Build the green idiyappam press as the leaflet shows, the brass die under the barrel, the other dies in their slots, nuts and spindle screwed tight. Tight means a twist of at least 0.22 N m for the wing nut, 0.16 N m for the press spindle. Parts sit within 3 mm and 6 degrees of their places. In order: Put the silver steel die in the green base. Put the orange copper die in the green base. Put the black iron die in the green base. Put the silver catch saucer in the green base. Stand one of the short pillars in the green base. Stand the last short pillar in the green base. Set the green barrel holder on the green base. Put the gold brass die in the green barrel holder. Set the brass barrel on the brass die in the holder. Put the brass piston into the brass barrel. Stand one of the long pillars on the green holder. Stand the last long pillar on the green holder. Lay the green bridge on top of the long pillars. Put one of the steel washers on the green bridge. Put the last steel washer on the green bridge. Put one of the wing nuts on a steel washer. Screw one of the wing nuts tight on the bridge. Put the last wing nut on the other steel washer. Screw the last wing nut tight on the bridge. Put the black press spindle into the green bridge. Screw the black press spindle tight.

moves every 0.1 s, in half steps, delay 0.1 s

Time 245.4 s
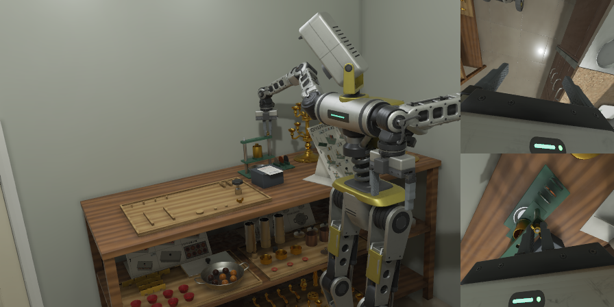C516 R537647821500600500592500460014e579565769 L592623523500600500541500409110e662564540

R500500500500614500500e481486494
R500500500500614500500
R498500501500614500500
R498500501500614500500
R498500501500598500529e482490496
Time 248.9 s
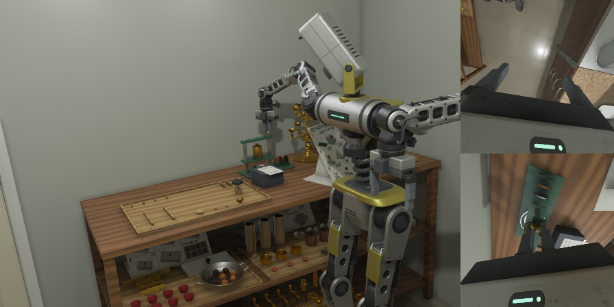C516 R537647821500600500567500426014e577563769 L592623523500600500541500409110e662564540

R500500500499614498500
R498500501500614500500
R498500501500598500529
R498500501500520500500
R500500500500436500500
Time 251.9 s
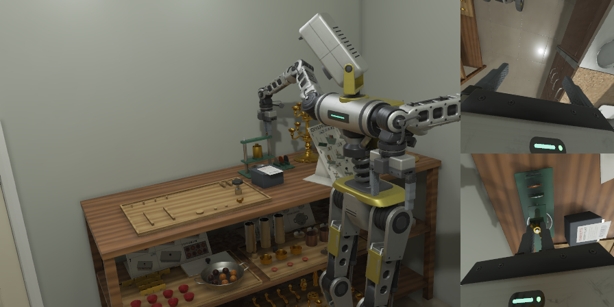C516 R537647821500600500531500405014e574561768 L592623523500600500541500409110e662564540

R498502501500598500529
R498502501500520500500
R500500500500436500500
R500498500500394500500
R500498500500386500500e526518507
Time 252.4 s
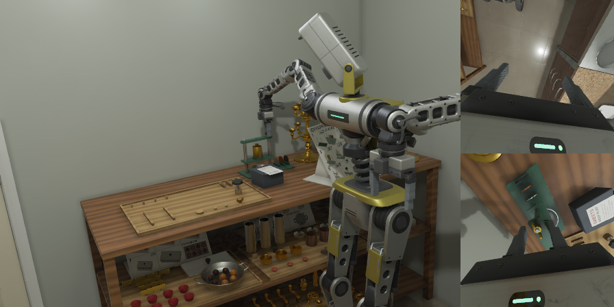C516 R536647821500600500534500406043e574562768 L592623523500600500541500409110e662564540

R500500500500386500500
R501500502500386500500
R501500502500386500500
R500500500500388500500
R500500500500388500500e520516503
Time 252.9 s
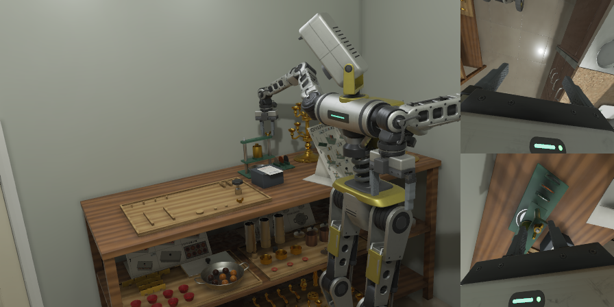C516 R536647821500600500598500483043e580566770 L592623523500600500541500409110e662564540

R500500500500386500500
R500500500501386502500
R500500500500386500500
R500500500500386500500e515520503
R500500500500394500500
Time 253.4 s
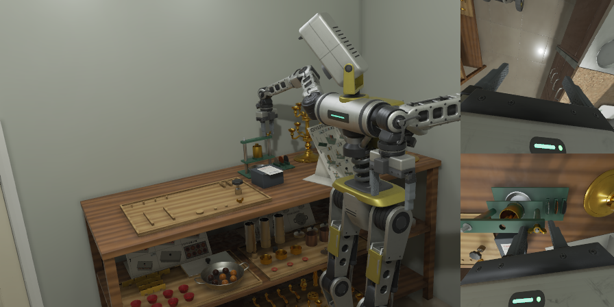C516 R536647821500600500564500577043e584571771 L592623523500600500541500409110e662564540

R500500500500434500500
R500500500500474500500
hold
hold
R500500500500502500465
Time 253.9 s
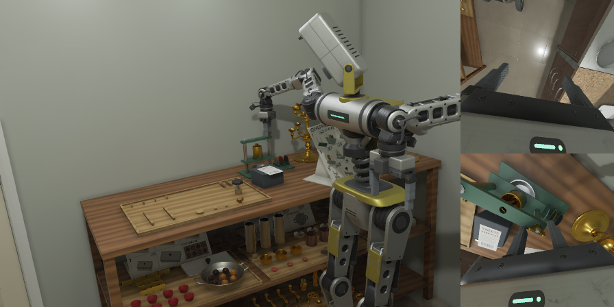C516 R536647821500600500538500592043e585572771 L592623523500600500541500409110e662564540

hold
hold
hold
R500500500500506500500
R500500500500540500500
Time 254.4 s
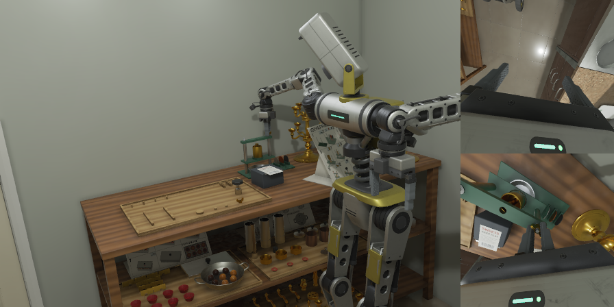C516 R536647821500600500540500592013e584572771 L592623523500600500541500409110e662564540

R500500500500576500500
R500500500500592500500
R500500500500594500500e495492498
R500500500500596500500
R500500500500596500500
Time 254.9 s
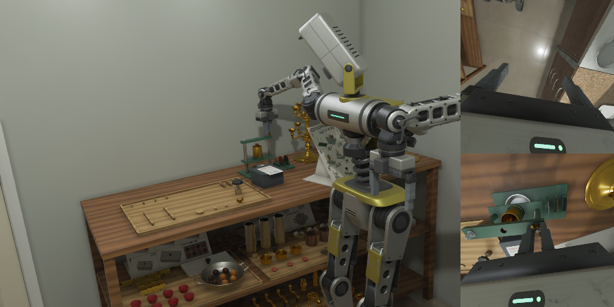C516 R536647821500600500593500536013e582569771 L592623523500600500541500409110e662564540

R500500500500596500500
R500500500500596500500
R500500500500596500500
R500500500500596500500
R500500500500596500500e487490497
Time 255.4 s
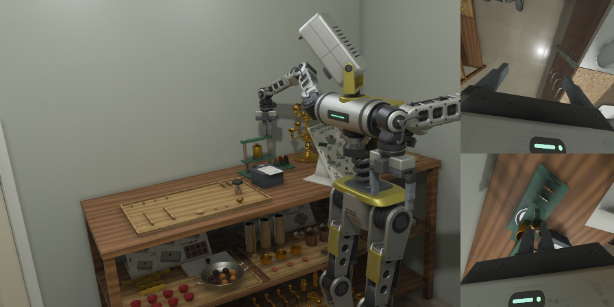C516 R537647821500600500587500451014e578565769 L592623523500600500541500409110e662564540

R500500500500590500500
R500500500500558500500
R500500500500524500500
hold
hold
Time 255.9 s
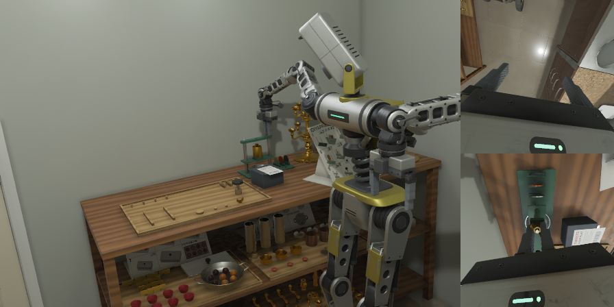C516 R537647821500600500559500419014e577563769 L592623523500600500541500409110e662564540

R498500501500454500529
R498500501500408500500
R500500500500388500500
R502498499500388500500e523520506
R500498500500386500500
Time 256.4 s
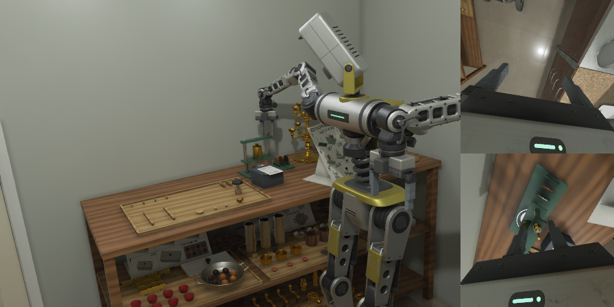C516 R536647821500600500598500481043e580566770 L592623523500600500541500409110e662564540

R500500500500386500500
R500502500500386500500
R500500500500386500500
R500500500500386500500
R500500500500388500500e515520503
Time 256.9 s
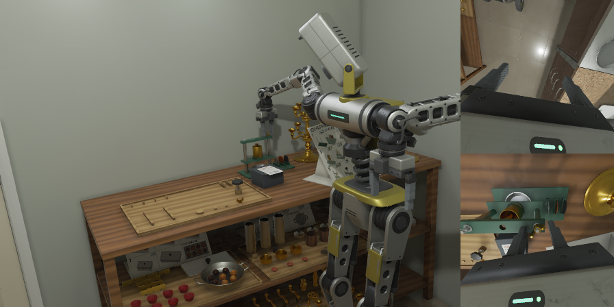C516 R536647821500600500566500576043e583570771 L592623523500600500541500409110e662564540

R500500500500388500500
R500500500500386500500
R500500500500386500500
R500500500500394500500
R500500500500432500500
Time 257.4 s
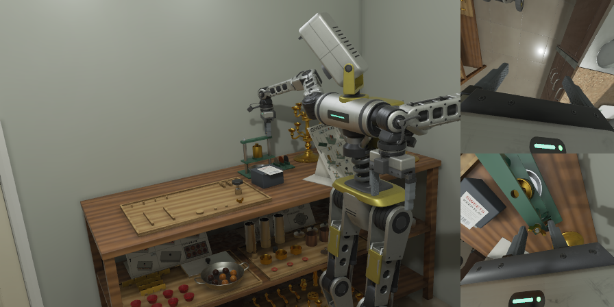C516 R536647821500600500470500595043e586574772 L592623523500600500541500409110e662564540

hold
hold
hold
R500500500500500500465
hold
hold
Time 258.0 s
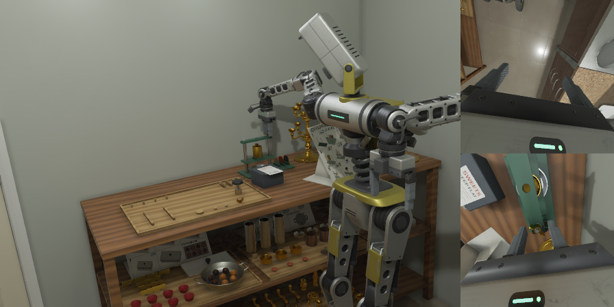C516 R536647821500600500459500591026e586575772 L592623523500600500541500409110e662564540

hold
R501500502500526500500e501506502
R501500502500570500500
R501500502498604501500
R500500500500614500500
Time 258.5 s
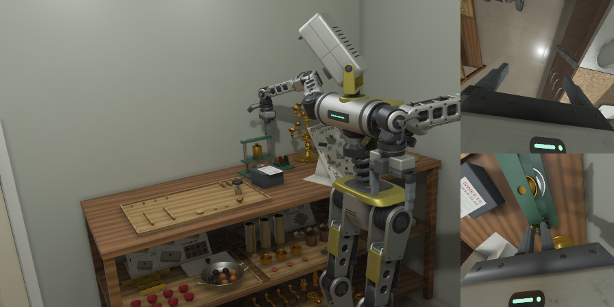C516 R536647821500600501490499599014e586574771 L592623523500600500541500409110e662564540

R500500500500616500500
R500500500500618500500
R500500500500618500500e490488498
R500500500500618500500
R500500500500618500500
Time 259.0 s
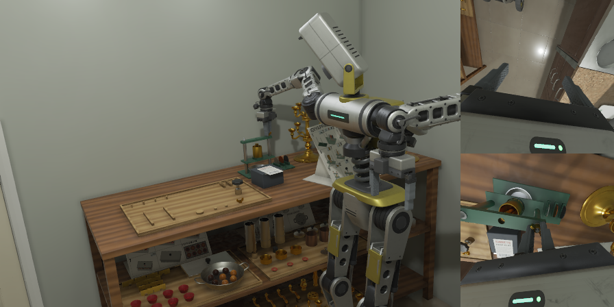C516 R536647821500600501580499560014e583570771 L592623523500600500541500409110e662564540

R500500500500620500500
R500500500500604500500
R500500500500574500500
R500500500500480500500
hold
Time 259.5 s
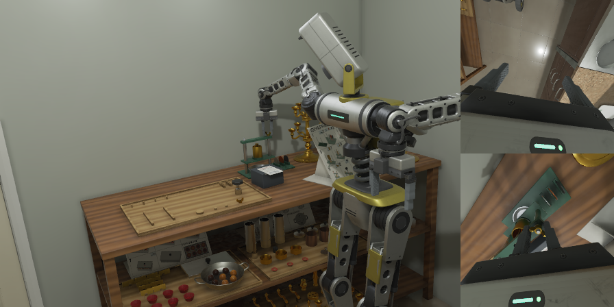C516 R536647823500600501599500487025e580567770 L592623524500600500541500409110e662564540

hold
hold
hold
R502498499500500500500
hold
hold
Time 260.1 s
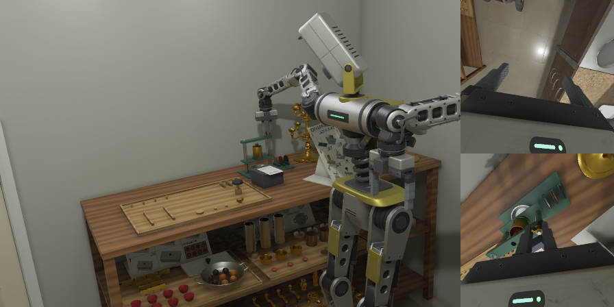C516 R536647822501600501600499506019e580567770 L592623523500600500541500409110e662564540

hold
R500500500500500500500
hold
hold
hold
R500500500501502502522
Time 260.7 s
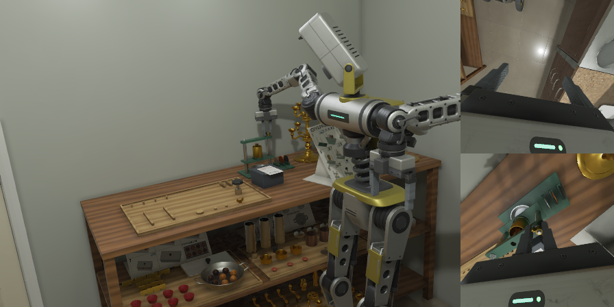C516 R536647822501600501600499507019e579567770 L592623523500600500541500409110e662564540

hold
hold
hold
R500498500498500501500
R503474496
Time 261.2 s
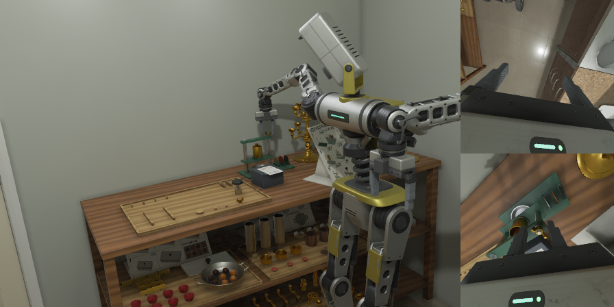C516 R536647822501600502600499506041e580567770 L592623523500600500541500409110e662564540

R504442491498502501500
R503416489498500501500
R498406488497496499488
R488440468499484498500
R477490442500470500500
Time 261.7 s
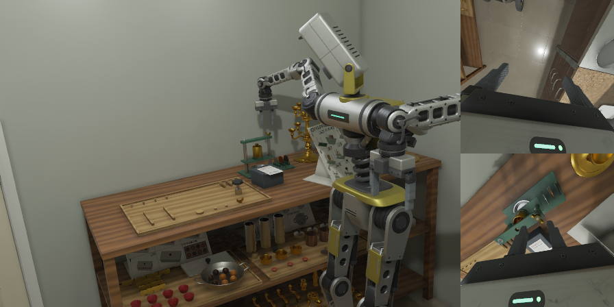C516 R536629820500600500600500507029e583558766 L592623523500600500541500409110e662564540

R470524425500462500500
R470534421500460500500
R470538421498462501500e511500499
R471536423498462501500e505504502
R470536423499462498500e496504502
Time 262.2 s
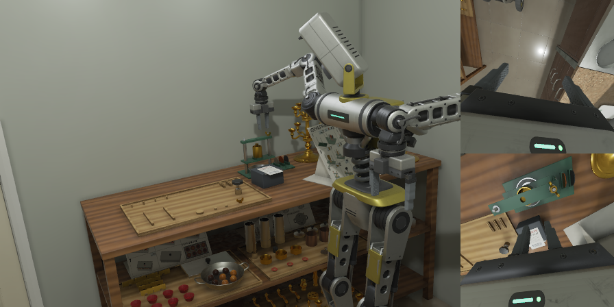C516 R528636800500600500591500541029e586556765 L592623523500600500541500409110e662564540

R471536423499460498500
R470536421498460501500
R471536423498462501500
R471536423500462500500
R469536422500462500500
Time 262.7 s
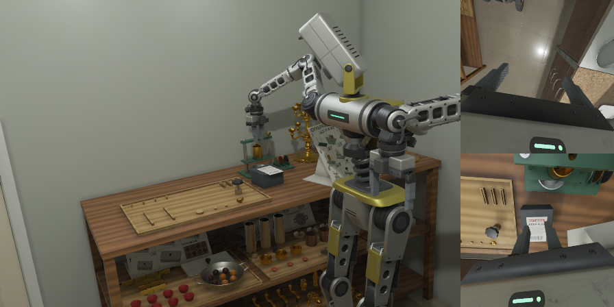C516 R521645779501600500571499571029e582557766 L592623523500600500541500409110e662564540

R470536421500462500500
R471536423498462501500
R471536423498462501500
R471536423500462500500e456532511
R471536423500460500500
